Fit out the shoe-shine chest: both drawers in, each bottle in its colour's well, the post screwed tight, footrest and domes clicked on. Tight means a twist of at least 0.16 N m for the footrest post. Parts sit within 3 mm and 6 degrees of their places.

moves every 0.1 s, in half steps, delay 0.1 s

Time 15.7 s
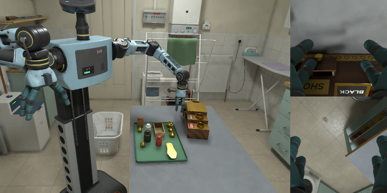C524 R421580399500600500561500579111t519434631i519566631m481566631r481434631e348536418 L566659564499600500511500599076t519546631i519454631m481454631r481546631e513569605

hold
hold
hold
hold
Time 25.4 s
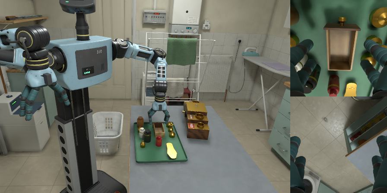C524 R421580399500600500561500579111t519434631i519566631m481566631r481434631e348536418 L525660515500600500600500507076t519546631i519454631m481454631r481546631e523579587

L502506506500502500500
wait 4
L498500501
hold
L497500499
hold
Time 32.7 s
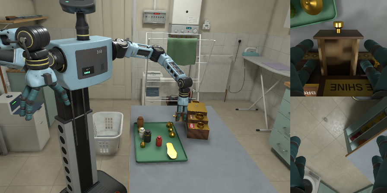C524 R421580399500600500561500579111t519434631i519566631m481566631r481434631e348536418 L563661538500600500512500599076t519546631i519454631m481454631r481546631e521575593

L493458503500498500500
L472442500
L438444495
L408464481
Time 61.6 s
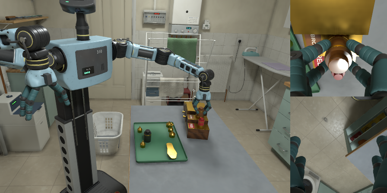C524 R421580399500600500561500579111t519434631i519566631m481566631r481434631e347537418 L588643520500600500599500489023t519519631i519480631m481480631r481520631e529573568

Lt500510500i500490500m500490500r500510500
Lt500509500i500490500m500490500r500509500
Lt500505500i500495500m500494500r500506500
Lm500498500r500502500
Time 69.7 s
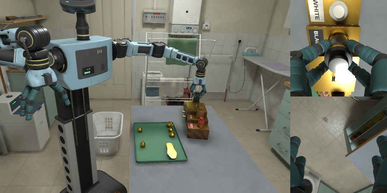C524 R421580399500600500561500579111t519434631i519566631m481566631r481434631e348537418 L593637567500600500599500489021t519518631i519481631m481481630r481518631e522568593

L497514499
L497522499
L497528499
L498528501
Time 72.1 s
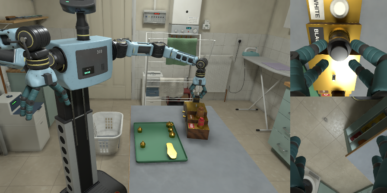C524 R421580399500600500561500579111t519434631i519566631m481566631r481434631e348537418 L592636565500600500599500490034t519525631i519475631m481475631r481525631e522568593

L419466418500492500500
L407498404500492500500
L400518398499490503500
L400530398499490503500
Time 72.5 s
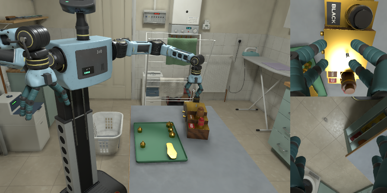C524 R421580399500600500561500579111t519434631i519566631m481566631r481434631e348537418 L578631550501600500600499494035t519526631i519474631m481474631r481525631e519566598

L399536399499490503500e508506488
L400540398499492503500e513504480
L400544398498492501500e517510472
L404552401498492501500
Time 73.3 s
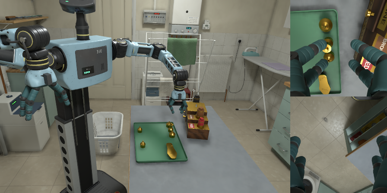C524 R421581399500600500561500579111t519434631i519566631m481566631r481434631e348536418 L550648520501600501600499504035t519526631i519474631m481474631r481525631e524572588

L462574464498496501500
L480550482
L489528494
hold
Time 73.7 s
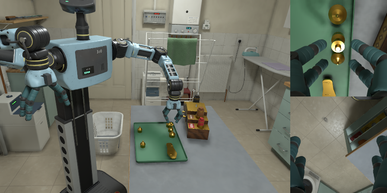C524 R421581399500600500561500579111t519434631i519566631m481566631r481434631e347536418 L545657515500600500600500506035t519526631i519474631m481474631r481525631e525576584

hold
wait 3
L501498502
L502498504
hold
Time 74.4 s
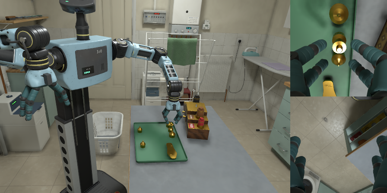C524 R421581399500600500561500579111t519434631i519566631m481566631r481434631e347536418 L545658515500600500600500506035t519526631i519474631m481474631r481525631e525576584

hold
L501500502
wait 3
L498518501t500495500i500504501m500506500r500496501
L498538501
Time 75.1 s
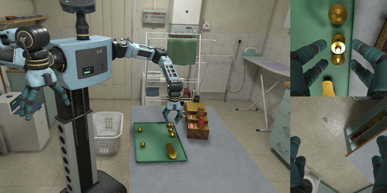C524 R421580399500600500561500579111t519434631i519566631m481566631r481434631e347536418 L545658515500600500600500506035t519525631i519474631m481475631r481525631e525576584

L499556503t500495500i500504500m500506500r500495500
L499566503t500495500i500506500m500506500r500494500
L497564503t500495500i500506500m500506500r500494500e504518477
L497558503t500495500i500505500m500506500r500494500e503518480
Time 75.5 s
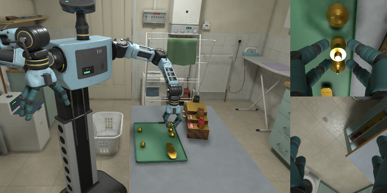C524 R421580399500600500561500579111t519434631i519566631m481566631r481434631e347536418 L545667515500600500600500506022t519518631i519480631m481482631r481519631e525580581

L498538501t500495500i500506500m500506500r500494500
Lt500495500i500506500m500506500r500494500
Lt500495500i500506500m500501500r500494500
Lt500499499i500501499m500502499r500498499
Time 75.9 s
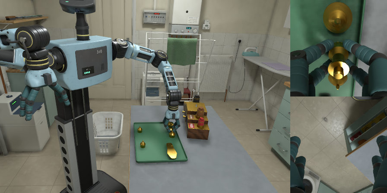C524 R421580399500600500561500579111t519434631i519566631m481566631r481434631e348537418 L545673515500600500600500506011t519513631i519486631m481488632r481513632e525581579

Lt499496498i500507497m500508497r500493497
Lt499492496i500513494m500514494r500488494
Lt500489495i500516492m500517492r500484492
L499496503t500490496i500515494
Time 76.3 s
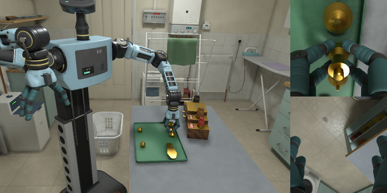C524 R421580399500600500561500579111t519434631i519566631m481566631r481434631e348537418 L545673515500600500600500506006t519511630i519489630m481490631r481510631e525581579

L499474503i500514494
L502448504500498500500
L507414508500494500500i500515493
L516388513500488500500
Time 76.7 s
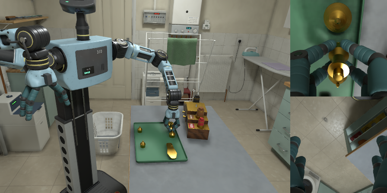C524 R421581399500600500561500579111t519434631i519566631m481566631r481434631e347537418 L545669515500600500600500506005t519510630i519489630m481491630r481510630e525579582

L531376522500476500500
L546376533500464500500
L562388546501450502500
L579404557501440502500
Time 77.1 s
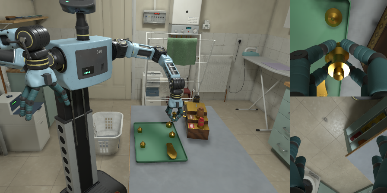C524 R421580399500600500561500579111t519434631i519566631m481566631r481434631e348537418 L550650518500600500598500520005t520510630i519489630m481492630r481509630e524572588

L593422566500430500500
L602440571500424500500
L607456578500420500500
L609466579500418500500
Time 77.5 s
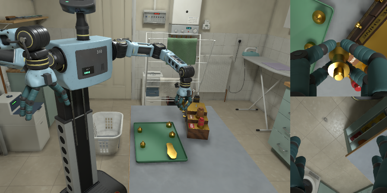C524 R421580399500600500561500579111t519434631i519566631m481566631r481434631e348537418 L563639527500600500587500550005t520510630i519489630m481492630r481509630e523569591

L606476576500418500500e510490483
L598488571501424497500
L577504557501440497500m500513494r500487494
L553516541501456497500
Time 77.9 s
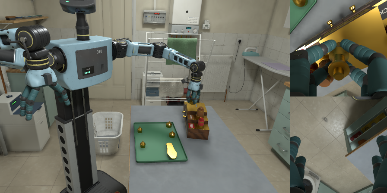C524 R421580399500600500561500579111t519434631i519566631m481566631r481434631e347537418 L582635540499600500553501585005t520510630i519489630m481492630r481509630e524568588

L531516522
L513510512
hold
hold
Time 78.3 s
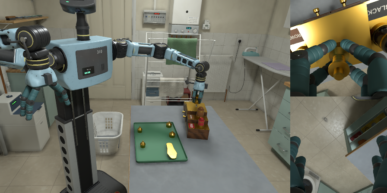C524 R421580399500600500561500579111t519434631i519566631m481566631r481434631e347537418 L587638544500600500540500592005t520510630i519489630m481492630r481509630e525569587

hold
hold
hold
L496498500
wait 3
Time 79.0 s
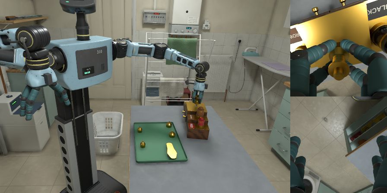C524 R421580399500600500561500579111t519434631i519566631m481566631r481434631e347537418 L587638544500600500540500592005t520510630i519489630m481492630r481509630e525569587

L497500497m500512494r500488495
L497504497t499492497i500514494m500511495r500489496
L497512497
L497518499t499493497i501513494m501510496r501490496
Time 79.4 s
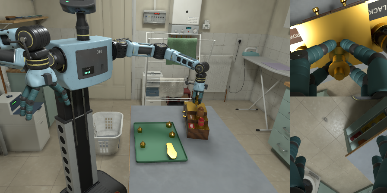C524 R421580399500600500561500579111t519434631i519566631m481566631r481434631e347537418 L587639543500600500540500592005t520510630i519489630m481492630r481509630e525569586

L498522501
L498522501500502500500
L496516502500522500500i500512495m500511495r500489495
L496508502500546500500
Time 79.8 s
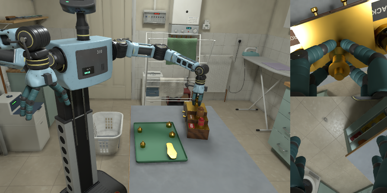C524 R421580399500600500561500579111t519434631i519566631m481566631r481434631e347537418 L587643544500600500543500591005t520510630i519489630m481492630r481509630e525571586

L496500500500584500500
L496500500500614500500
L496500500500636500500
L496500502500646500500
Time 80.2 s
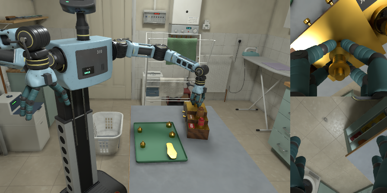C524 R421580399500600500561500579111t519434631i519566631m481566631r481434631e347537418 L587643543500600500582500557005t520510630i519489630m481492630r481509630e525571585

L496500502500650500500
L496500502500650500500
L496500502499650498500
L496500502499650498500
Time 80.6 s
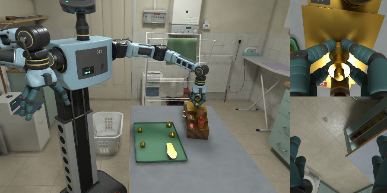C524 R421580399500600500561500579111t519434631i519566631m481566631r481434631e348537418 L587643544500600500598500479005t520510630i519489630m481493630r481509630e525571586

L496500502499652498500
L498500501500652500500e499494498
L498500501500652500500
L498500501500650500500
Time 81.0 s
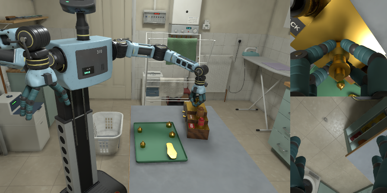C524 R421580400500600500561500579111t519434631i519566631m481566631r481434631e348537418 L587643544500600500551500414005t520510630i519489630m481493630r481509630e525571586

L498500501500650500500
L498500501500650500500
L498500501500650500500
L500500500500652500500
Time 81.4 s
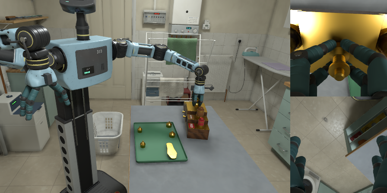C524 R421580400500600500561500579111t519434631i519566631m481566631r481434631e348537418 L587643544500600500472500404005t520510630i519489630m481493630r481509630e525571586

L499500498500652500500
L499500498500652500500
L499500498500650500500
L497500499500650500500
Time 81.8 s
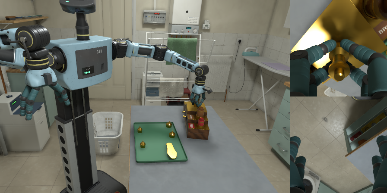C524 R421580400500600500561500579111t519434631i519566631m481566631r481434631e348537418 L587643544500600500411500455005t520510630i519489630m481493630r481509630e525571585

L497500499500650500500
L497500499500646500500e503496497
L497500499500616500500
L497500499500578500500
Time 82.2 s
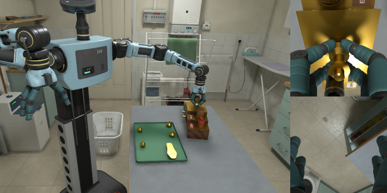C524 R421580400500600500561500579111t519434631i519566631m481566631r481434631e348537418 L588643544500600500405500530005t520510630i519489630m481493630r481509630e525571585

L497500499500542500500
L497500499500520500500
hold
hold
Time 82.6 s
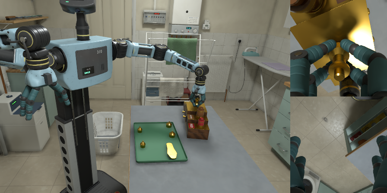C524 R421580400500600500561500579111t519434631i519566631m481566631r481434631e348537418 L588643544500600500412500547005t520510630i519489630m481493630r481509630e525571585

hold
hold
L498498501
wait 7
L496500500500498500500t499496499i500508497m500507497r500493497
L496500500500492500500t500499499i500502499m500502499r500498499
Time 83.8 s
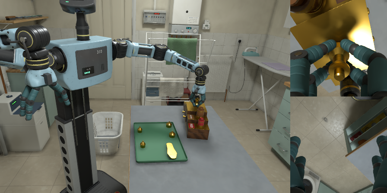C524 R421580399500600500561500579111t519434631i519566631m481566631r481434631e348537418 L588643544500600500412500547005t520510630i519489630m481493630r481509630e525571585

L493500499500478500500t500501500i500499500m500499500r500501500
L495500498500458500500t500503500i500497500m500497500r500503500
L495500498500424500500t500505500i500495500m500494500r500506500
L496500500500394500500t499509500i500492500m500490500r500510500
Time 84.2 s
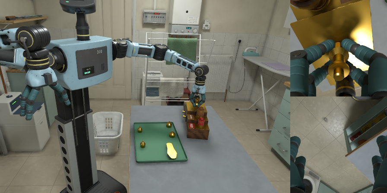C524 R421580400500600500561500579111t519434631i519566631m481566631r481434631e348537418 L587643544500600500404500529012t520513630i519485631m481488631r481512630e525571586

L496500500500372500500t499508501i500492500m500489500r500510500
L498500501500360500500t499503501i500497500r500506500
L498498501500356500500m500498500r500501500
L498498501500354500500
